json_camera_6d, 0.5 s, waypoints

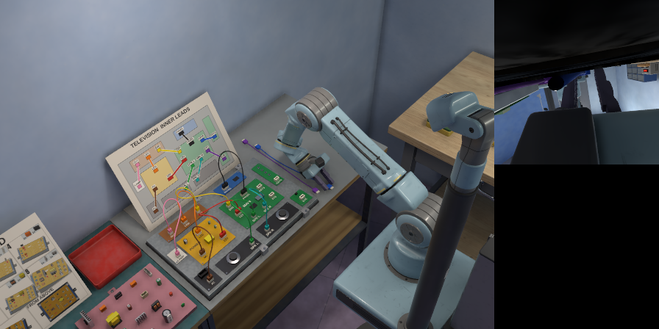R 264 72 1769, 65 76 5, 63 -58 51, 24. Base. Camera 1343, -7 -70 -71
{"arm": {"position": [0.264, 0.072, 1.769], "rotation": [-0.413, 0.304, 0.858, 0.635, -0.580, 0.511], "gripper": 0.024}, "base": [0.000, 0.000, 0.000]}

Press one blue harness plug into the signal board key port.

{"arm": {"position": [0.263, 0.072, 1.770], "rotation": [-0.413, 0.303, 0.858, 0.635, -0.580, 0.511], "gripper": 0.000}, "base": [0.000, 0.000, 0.000]}
